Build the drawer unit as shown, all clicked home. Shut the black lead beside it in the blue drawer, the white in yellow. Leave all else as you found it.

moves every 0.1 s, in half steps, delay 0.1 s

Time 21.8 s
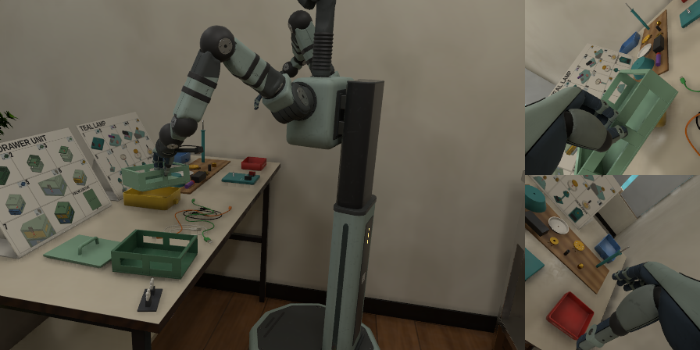C517 R511563719500600500405500530081t513490603i518589604m503590605r489590602e539475664 L429596565487596526543529414000t513467603i517456605m504459605r489461602e475500527

B503507519
B505513533
B507517545
B509522556
B510525565
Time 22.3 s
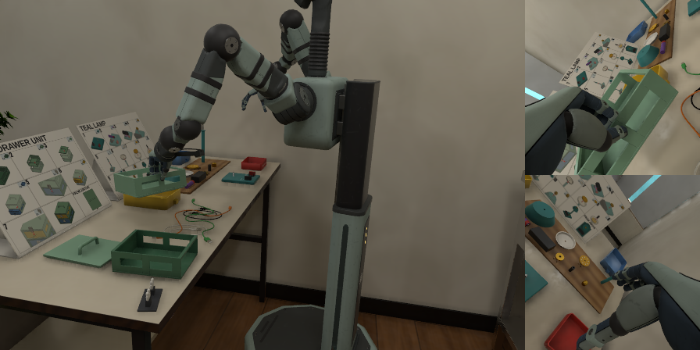C517 R491563706500600500402500517081t513490603i518589604m503590605r489590602e526475655 L430596543484596524553529420000t513467603i517456605m504459605r489461602e480500511

B510528572
B510529577
B511530579
B511530578
Lt498474486r501504498 B510529575
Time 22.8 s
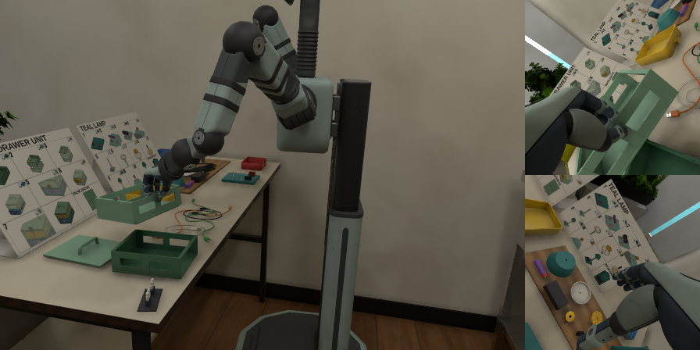C517 R454563670500600500401500490081t513490603i518589604m503590605r489590602e502475631 L440596496478596519573529438000t513467603i517456605m504459605r489461602e498500480

B509527570
B509524563
B508520553
B506516542
B504511530
